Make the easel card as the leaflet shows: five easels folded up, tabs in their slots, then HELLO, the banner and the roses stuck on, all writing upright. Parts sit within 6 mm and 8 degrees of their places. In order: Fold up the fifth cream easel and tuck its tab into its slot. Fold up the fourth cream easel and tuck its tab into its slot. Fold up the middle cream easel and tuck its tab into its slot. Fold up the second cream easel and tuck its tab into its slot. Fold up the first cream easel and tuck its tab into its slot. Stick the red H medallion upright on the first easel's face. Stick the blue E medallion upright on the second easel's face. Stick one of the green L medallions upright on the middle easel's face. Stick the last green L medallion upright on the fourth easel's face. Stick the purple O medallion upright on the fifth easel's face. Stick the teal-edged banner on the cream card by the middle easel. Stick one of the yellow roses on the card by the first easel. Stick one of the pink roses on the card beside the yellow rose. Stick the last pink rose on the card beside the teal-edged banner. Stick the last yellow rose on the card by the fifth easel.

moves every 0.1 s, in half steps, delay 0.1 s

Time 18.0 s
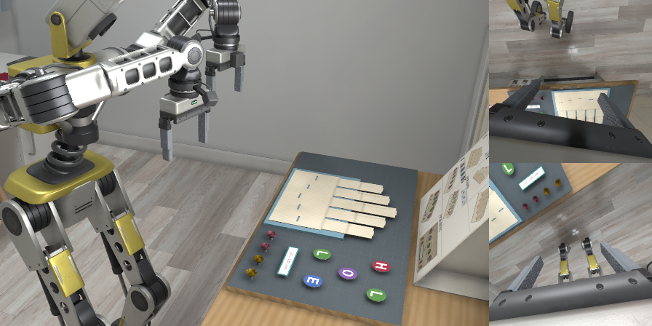C527 R468638532500600500444500417110e412593487 L487632606500600500556500583110e470575676

hold
B500500503
B500500511
B500500522
B500500533
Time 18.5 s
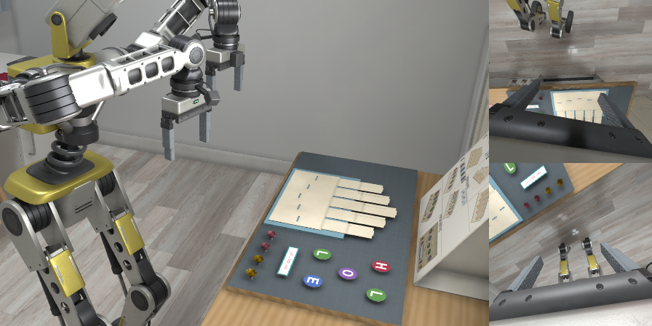C527 R469638534500600500446500416110e414593488 L486632608500600500555500584110e469575677

R501500501 L500500503 B500500543
B500500553
B500500561
R500500503 B500500567
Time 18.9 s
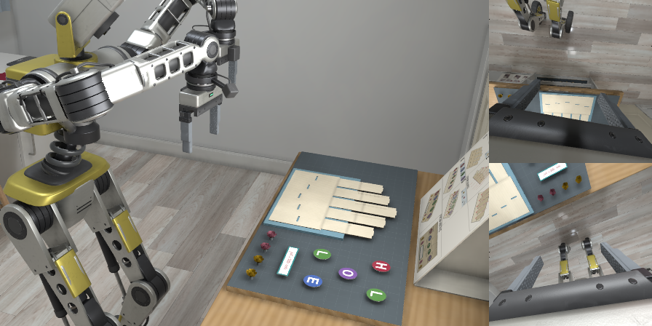C527 R477638546500600500458500409110e427593492 L483632622500600500542500591110e457576687

B500500572
B500500576
L499500501 B500500579
B500500580
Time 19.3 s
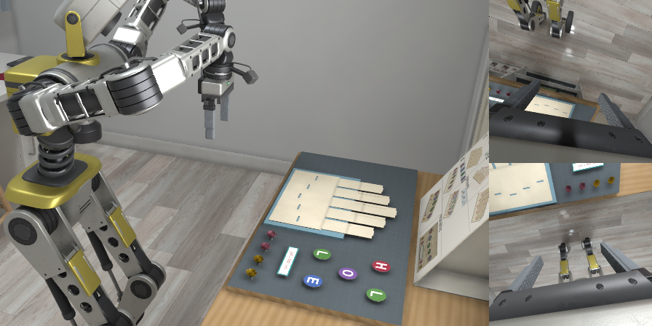C527 R485638567500600500479500402110e447593503 L475632642500600500522500598110e436576700

B500500579
B500500576
B500500571
B500500566
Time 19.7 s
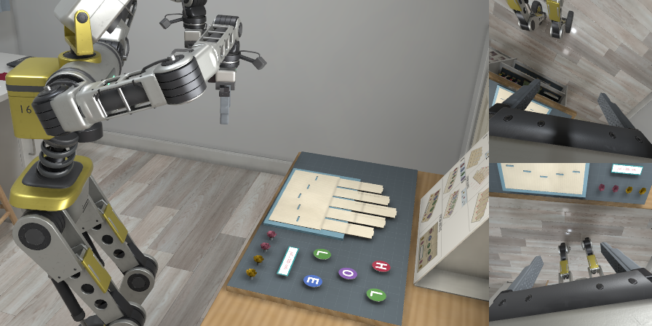C527 R488638593500600500505500400110e471593524 L459632664500600500496500600110e403576710

B500500559
L501500499 B500500551
B500500541
R500500497 B500500531
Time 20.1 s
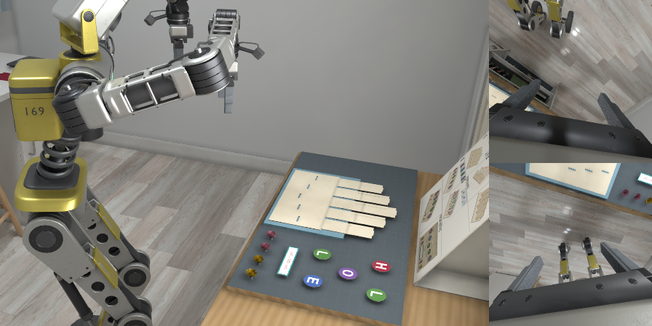C527 R486638609500600500520500402110e480593538 L447632674500600500480500598110e384576710

B500500520
L501500499 B500500510
R501500499 B506500502
B518500499
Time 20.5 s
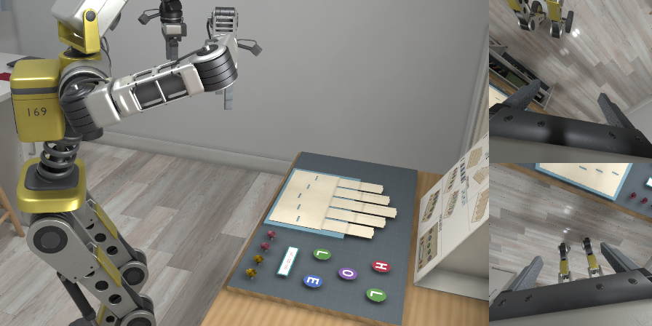C527 R486638613500600500524500403110e482593541 L444632676500600500476500597110e380575710

B533500499
B546500500
B555500501
B559500501
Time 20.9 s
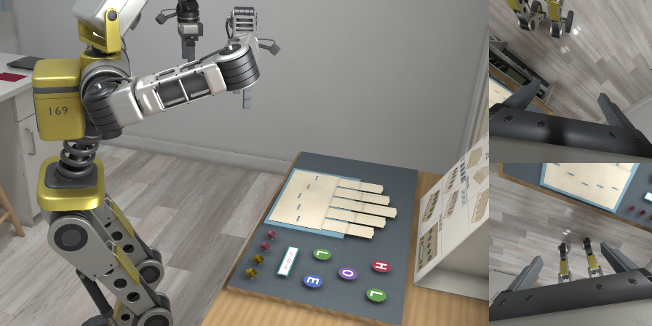C527 R504638617500600500524500403110e501593546 L462632680500600500476500597110e398575715

B559500500
B554500500
B545500500
B533500500
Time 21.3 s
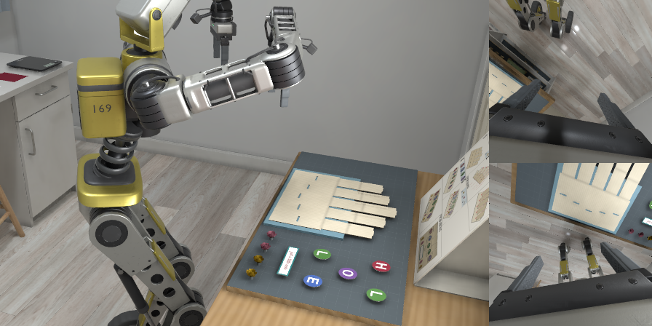C527 R525638622500600500524500403110e519593550 L483632685500600500476500597110e417575719

B518500500
B505500502
B499500507
B499500510
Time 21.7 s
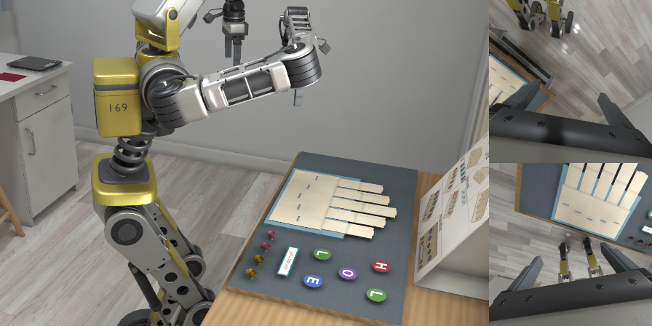C527 R531638624500600500524500403110e528593553 L489632687500600500476500597110e426575721

B500500507
hold
hold
hold
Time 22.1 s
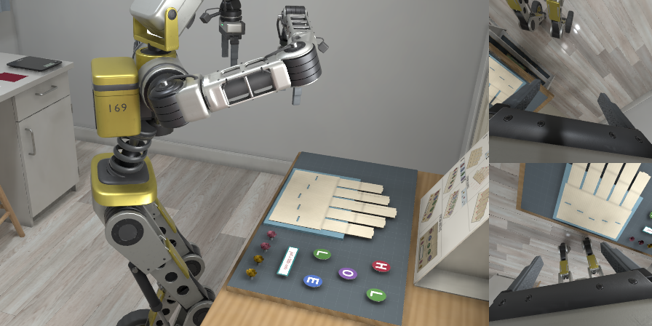C527 R531638626500600500526500403110e529593554 L487632688500600500474500597110e423575721

L501500501
L502502504496496499500
L503502508493490496500
L506504514489484495500
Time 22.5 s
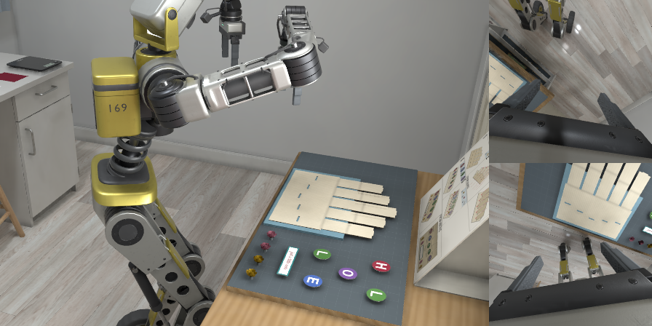C527 R531638626500600500526500403110e529593554 L488632689502600497471503596110e422577722

L508508518484480493500
L510510521480476492500e479540519
L513514524477470492500e478546520
L516518526473468494500e479558525
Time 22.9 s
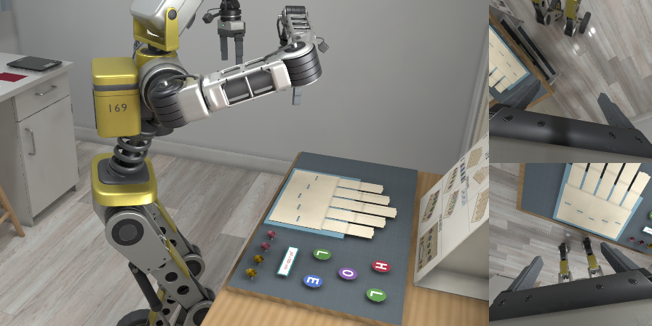C527 R531638626500600500526500403110e529593554 L490634693509598484455519587110e418586727

L518526525467466494500e482570524
L520532522463464495500
L524538518462464497500
L529546511459466500500e496594518
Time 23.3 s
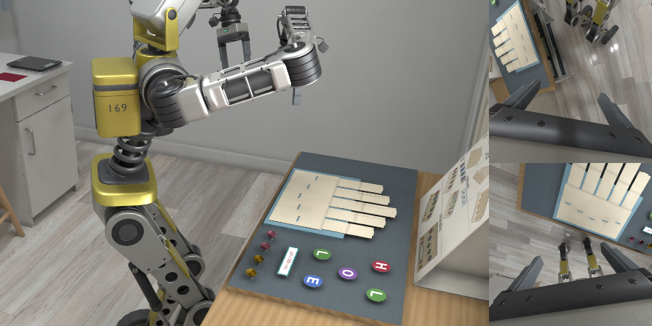C527 R531638626500600500526500403110e529593554 L494640698517592464438538568110e415598731

L534554499456468503500e505596515
L539558488456472505500e519602509
L545562473456476508500e530602503
L548562458455478512500e540600496
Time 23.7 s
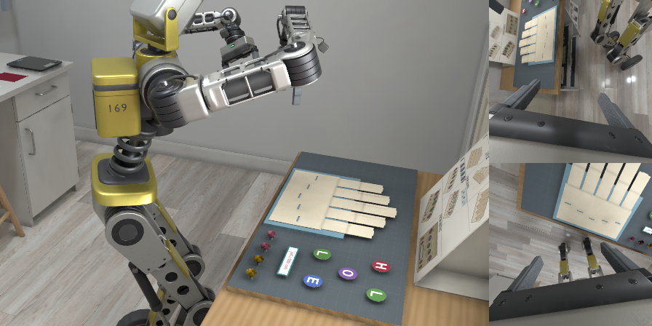C527 R531638626500600500526500403110e529593554 L503653696526574438423554533110e418625734

L552560442457482517500e549598489
L562556432459480519500e558588483
L570550426462478525500e566574480
L573542418464480529500e574560477
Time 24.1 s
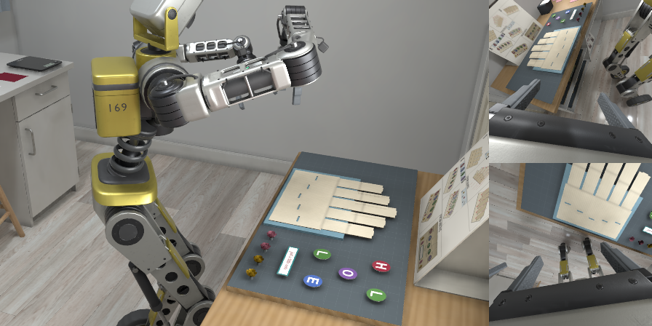C527 R531638626500600500526500403110e529593554 L514664683526558423413549508110e427641732

L570536409468486531500e579548475
L561532404477490530500e579536473
L554528402484492529500e577526471
L547524404488494527500e573518470
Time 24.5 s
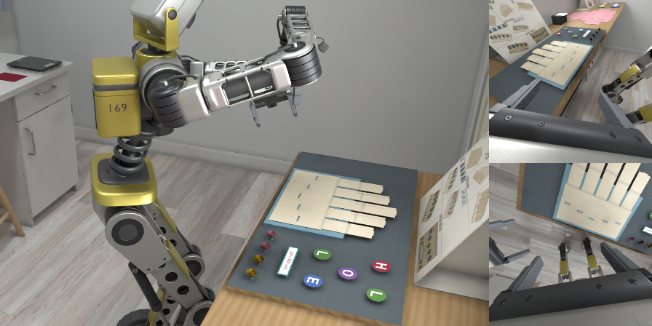C527 R531638626500600500526500403110e529593554 L528672663521547414404527491110e444652726

L539520410491498524500e569510471
L530518419493498521500e562502473
L524516429499498518500e552500475
L515512440500500514500e543498478
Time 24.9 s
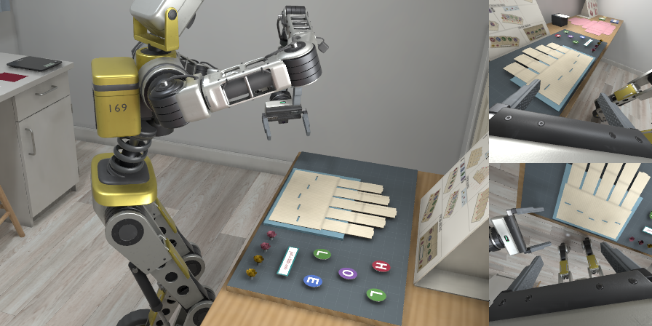C527 R531638626500600500526500403110e529593554 L536676644514545412401508489110e459655719

L512510453500500511500e536496482
L509508464500500508500e527494487
L505504477503500506500
L501500490
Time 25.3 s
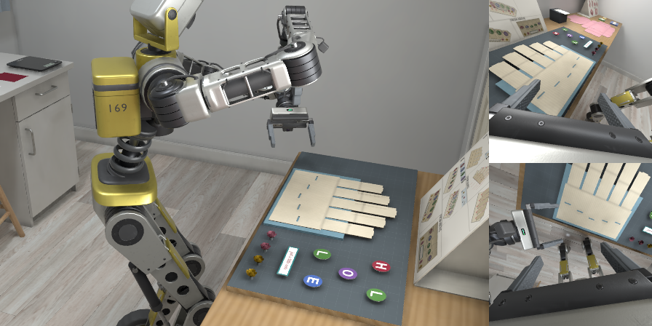C527 R531638626500600500526500403110e529593554 L538678634510546412401500489110e467654715

L500500497500500500500
hold
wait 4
L499500501
hold
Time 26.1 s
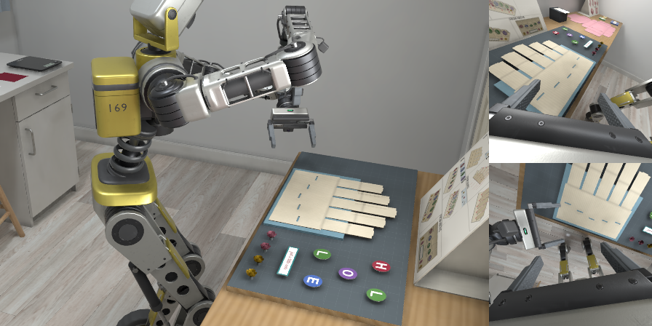C527 R531638626500600500526500403110e529593554 L538678633510547412401500489110e468654714

hold
hold
R510510487500502500460 L501520487500500500460
R521522473500506500460 L503542470500500500460
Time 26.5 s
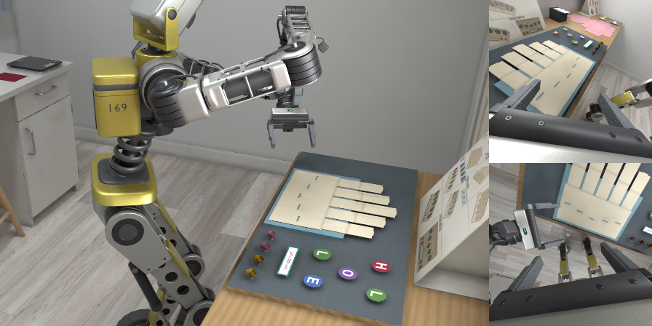C527 R531639625500600500525500403089e529594553 L538680633510547412401500489105e468654714

R537540452500512497460 L506568453500500500460
R551552438500516497460 L507580446500500500460
R556558429500516497460 L503572456500500500460
R558558425500516497477 L502548472500500500464
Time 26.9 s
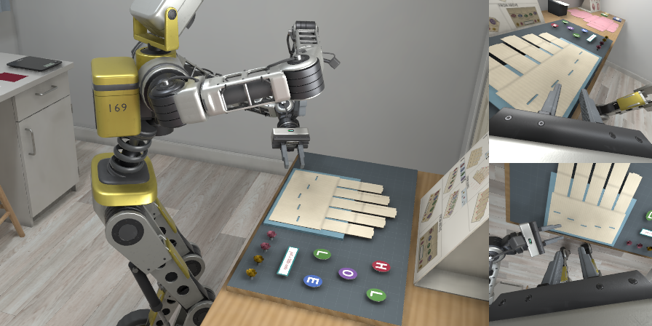C527 R540647614501600500517500401015e530598545 L539693623509547412401500489025e470660708

R556558426500516497500 L503524489
R558558428498516496500 L501508496
R558558428498518496500
R558560428500518497500e487526452
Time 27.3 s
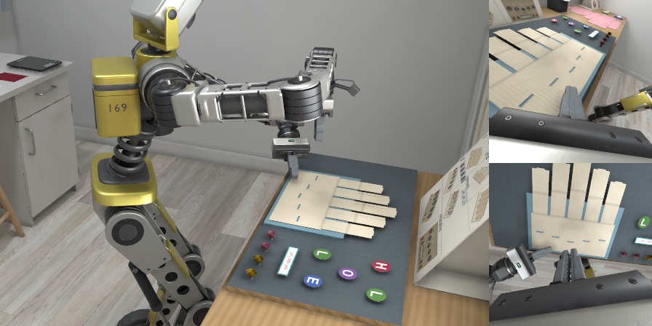C527 R552660598504600499504499400004e529606531 L539698621510547412401500489000e471663704

R558560428501516496500e486522456
R558558428500516494500
R556558426498518496500
R556558426500518497500
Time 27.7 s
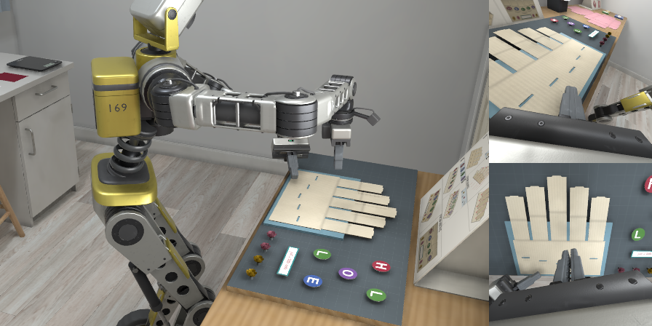C527 R564673583506600499492499400004e526611521 L539698621510547412401500489000e471663704

R558558428500516497500
R558558428500516497500
R559558426500518494500
R556558429500516494500
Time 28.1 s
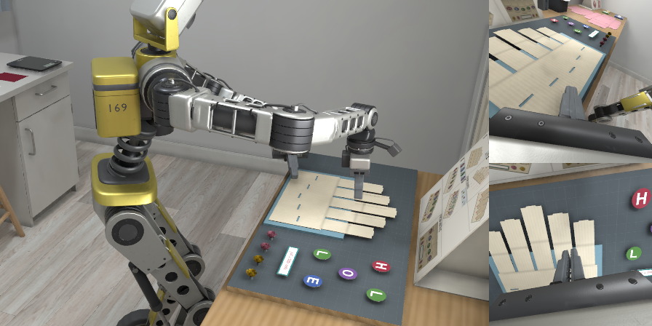C527 R576686567508600498479500402004e524617516 L539698621510547412401500489000e471663704

R552558439500514497500
R544556454500510497500
R530544474
R518528490
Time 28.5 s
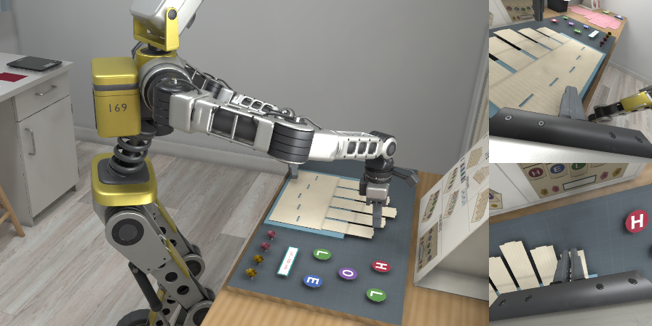C527 R587699554510599497470500405004e524624517 L539698621510547412401500489000e471663704

R510512498
R503504500
hold
R500500500500502500500
hold
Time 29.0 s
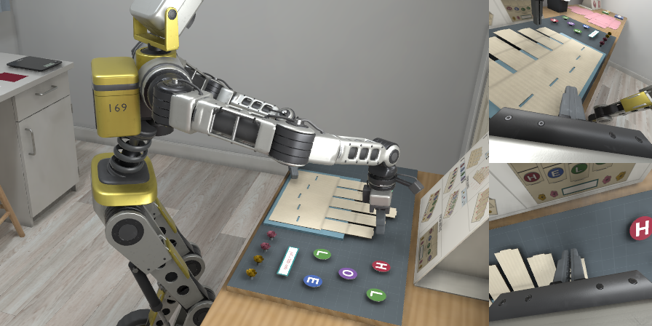C527 R588701554510599497470500405004e524625518 L539698621510547412401500489000e471663704

R500502503 L500502500
R500512503 L500508500
R502520504 L501516501
R500520503 L501524501
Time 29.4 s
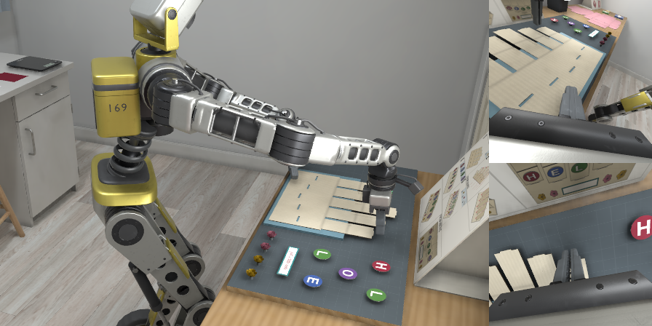C527 R588702554510599497469500405004e525627519 L539699621510547412401500489000e471664703

R497514503 L500526500
R493504502 L499528501
R492498503 L497532503
R493488502
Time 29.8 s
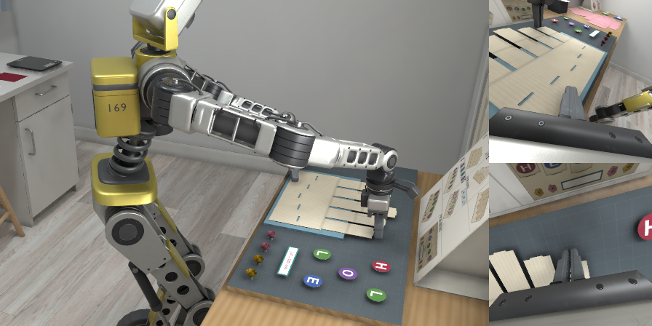C527 R588704554510599497469500405004e525627519 L540700621510545411401501489000e471665702

R494478503
R489466506
R483458509500500503500
R472456512e492472482
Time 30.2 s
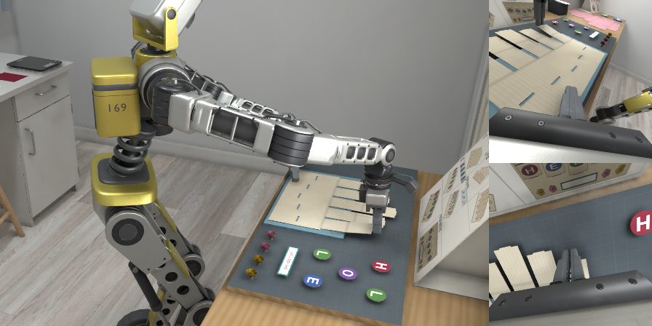C527 R586698555511599497469500405004e523624516 L540700621510544411401501489000e471665702

R464462518 L493532504
R458480518502500507500
R459504517
R468534511503500508500
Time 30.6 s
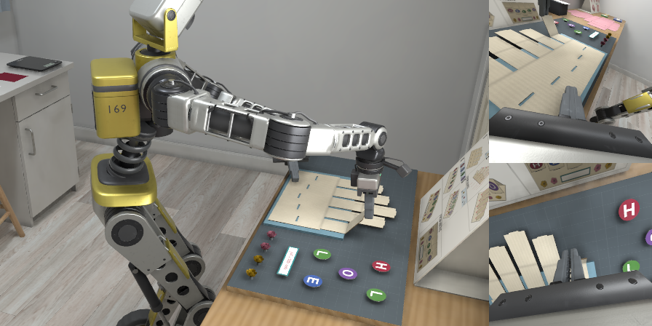C527 R579691557509600497469500405004e522620513 L540700621510544411401501489000e471666702

R472558506503500508500
R479564505502500507500
R473580505500498511500
R475584506
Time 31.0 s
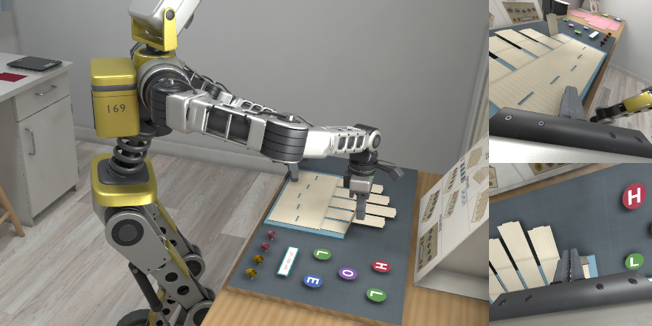C527 R576694559508600499469502405004e521621512 L539700621510544411401502489000e471666702

R497518506
R494498503
R496496499
R497490500
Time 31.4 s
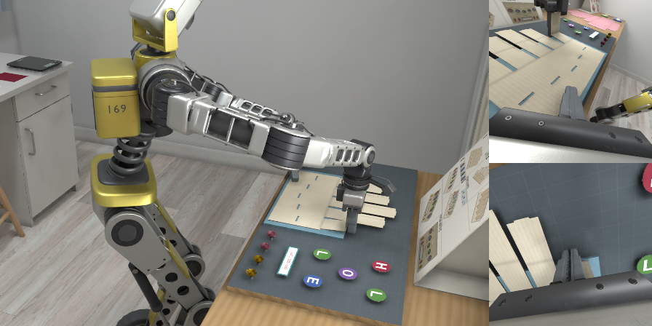C527 R571704560503600499470500405004e521626513 L540700621510544411401501489000e471666702

R496480502 L494532503
R490470504
R485460505
R473452511497500494500
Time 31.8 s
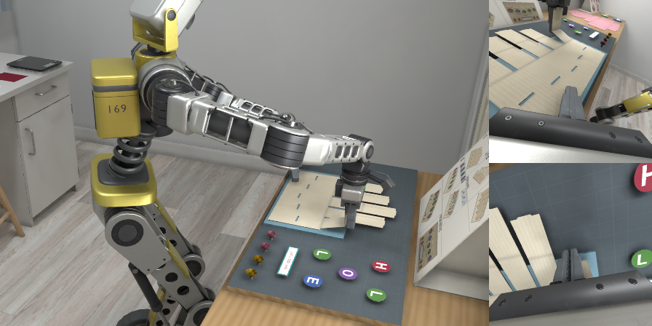C527 R570700560503600499469500405004e520624511 L540700621510544411401501489000e471666702

R462448514497500489500
R450452518495500485500
R442462520494500480500
R435482521492500479500
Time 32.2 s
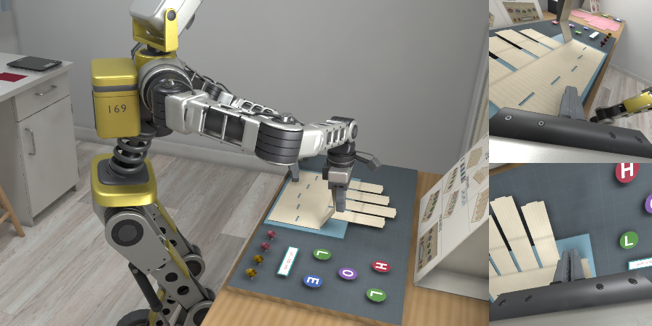C527 R562689563511599497469500405004e517619506 L540700621510544411401501489000e471666702

R430500522492500479500e494496492
R431512523492500479500e503500500
R433518521492500479500e512506511
R435522521492500479500
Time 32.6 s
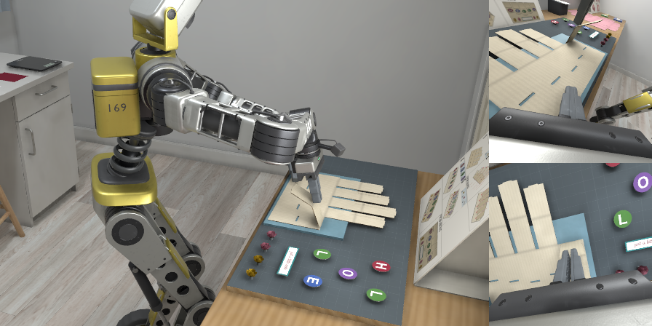C527 R545688568530595490469500405004e516619505 L540700621510544411401501489000e471666702

R442518520492500476500
R455510515494500478500
R473504511495500482500
R501500501
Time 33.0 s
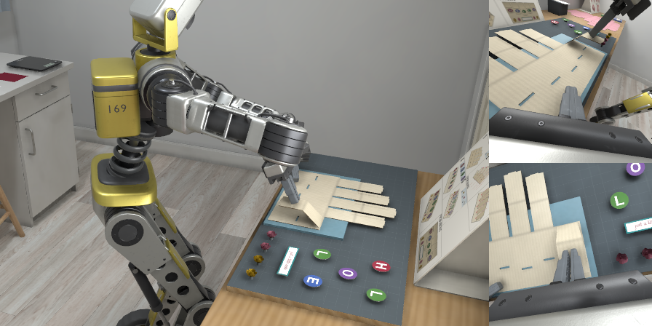C527 R534690572544589486470500405004e520622511 L540700621510544411401501489000e471666702

R527498492
R546504486
R551512485
R531516491
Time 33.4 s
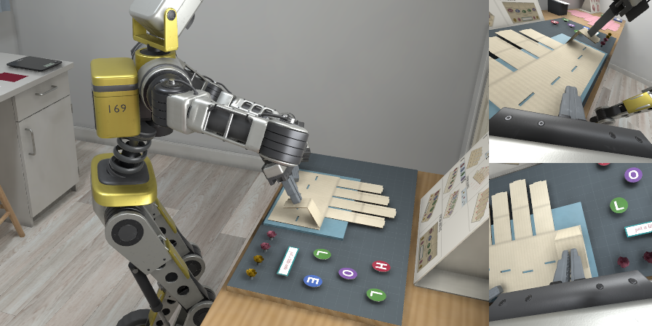C527 R539691570547587485469500405004e519622509 L540700621510544411401501489000e471666702

R507516498
R494520503
R492520503
R492518503
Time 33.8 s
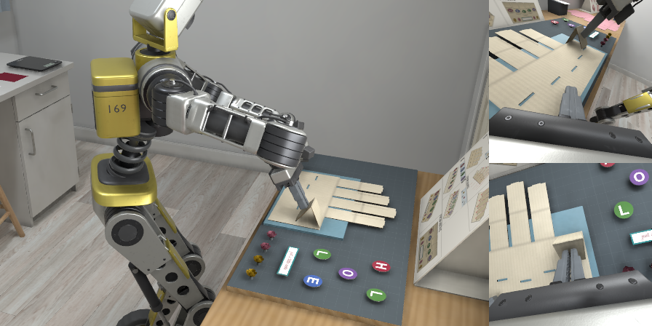C527 R541694570547587485470500405004e519624510 L540700621510544411401501489000e471666702

R493516502
R494512503500500500500
R496508504
R499508501
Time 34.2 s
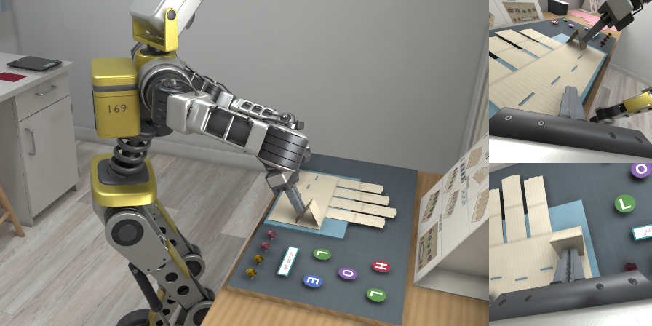C527 R539697570548587485470500405004e520625511 L540700621510544411401501489000e471666702

R501510499
hold
hold
hold
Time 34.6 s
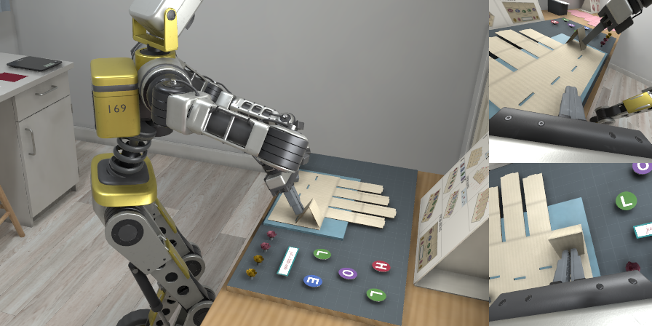C527 R539698570548587485470500405004e520626511 L540700621510544411401501489000e471666702

R496496502
R489484509
R490470537502500504500
R499466562503500508500
R529474566502500513500
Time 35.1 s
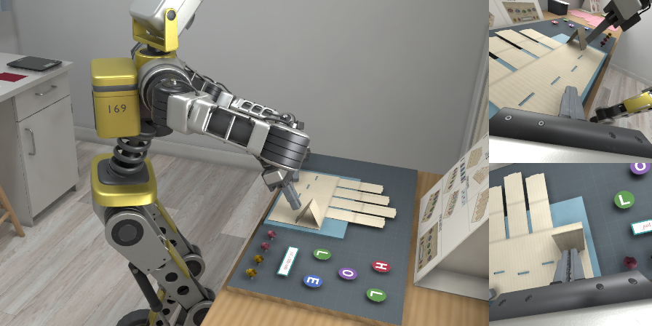C527 R536693575546588486470500405004e524624517 L540700621510544411401501489000e471666702

R559486554503500517500
R585498520506500520500
R600506488508500518500e491486480
R607510466506500517500
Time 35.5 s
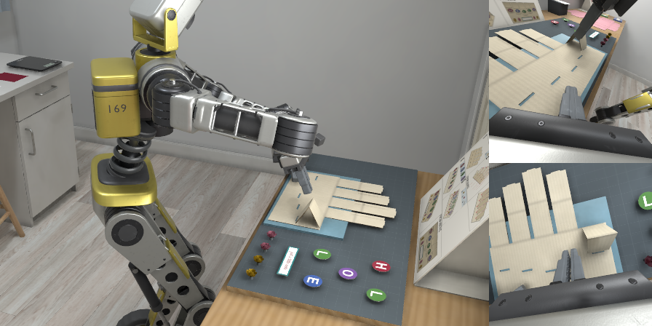C527 R547690584536592488469499405004e526622521 L540700621510544411401501489000e471666702

R608512465506500517500
R605512468506500517500
R605512468505500515500
R605512468505500515500
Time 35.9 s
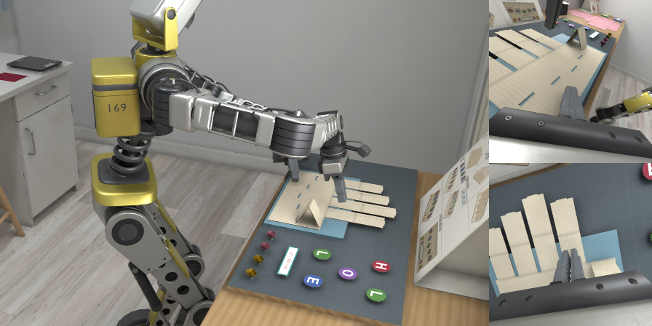C527 R573692576522597493469500405004e526622520 L540700621510544411401501489000e471665702

R602514468505500515500
R593520472505500513500
R579530475503500511500
R555532483
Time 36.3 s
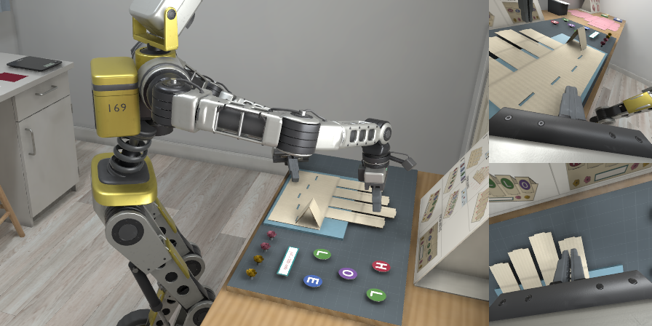C527 R593696569512599497469500405004e530626533 L540700621510544411401501489000e471665702

R531528491
R513518495
hold
R501504501
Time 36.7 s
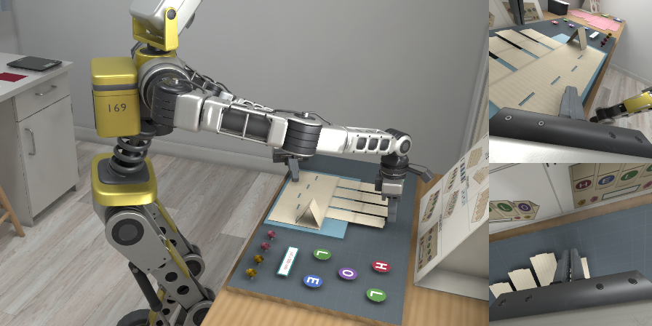C527 R599700567510599497469500405004e531629537 L540700621510544411401501489000e471665702

R501504501
hold
R501514499500500503500
R500526497
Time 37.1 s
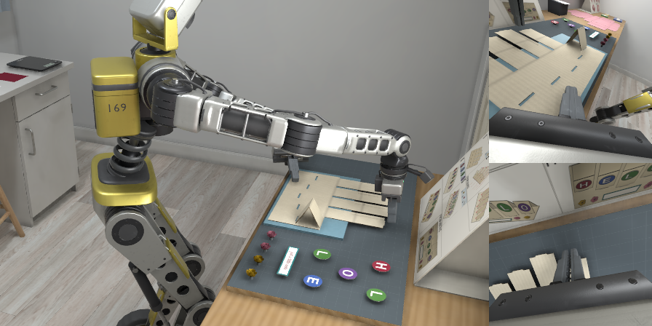C527 R599701567510599497469500405004e531629538 L540700621510544411401501489000e471665702

R499526499
R497518500
R496508502
R492500503
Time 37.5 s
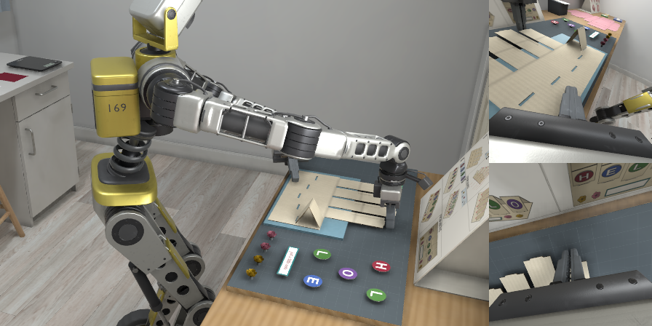C527 R598705567509600497469500405004e531631538 L540700621510544411401501489000e471665702

R492488503
R496478502
R490464504
R482452508
